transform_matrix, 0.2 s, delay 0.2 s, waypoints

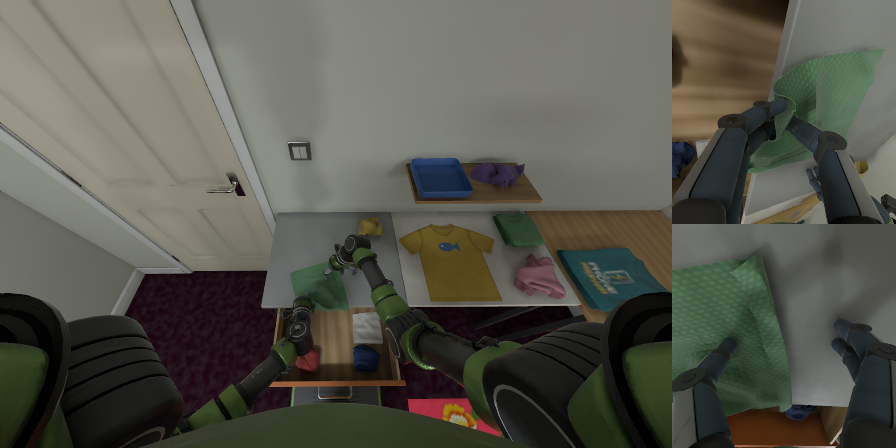R 493 -18 818, 1 -4 -100, 24 -97 4, 107, tips 0 -62 146, 12 61 147, -12 62 147. L 357 109 837, 38 -4 -93, 91 18 36, 0, tips 0 0 144, 12 -5 147, -12 -4 147. Base. Head 0 55. Camera 104 1 1758, 57 0 -82, 0 -100 0
right matrix: 0.971 0.239 0.012 0.493 0.239 -0.970 -0.036 -0.018 0.003 0.038 -0.999 0.818; gripper: 0.107; thumb: 0.000 -0.062 0.146; index: 0.012 0.061 0.147; middle: -0.012 0.062 0.147
left matrix: -0.149 0.915 0.376 0.357 0.983 0.179 -0.045 0.109 -0.108 0.363 -0.926 0.837; gripper: 0.000; thumb: 0.000 0.000 0.144; index: 0.012 -0.005 0.147; middle: -0.012 -0.004 0.147
base: 0.000 0.000 0.000
head: -0.001 0.959

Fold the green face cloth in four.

right matrix: 0.971 0.239 0.012 0.494 0.239 -0.970 -0.039 -0.026 0.002 0.041 -0.999 0.816; gripper: 0.106; thumb: 0.000 -0.061 0.146; index: 0.012 0.062 0.146
left matrix: -0.148 0.915 0.376 0.358 0.983 0.177 -0.045 0.109 -0.108 0.363 -0.925 0.837; thumb: 0.000 -0.028 0.124; index: 0.012 0.021 0.132; middle: -0.012 0.020 0.133
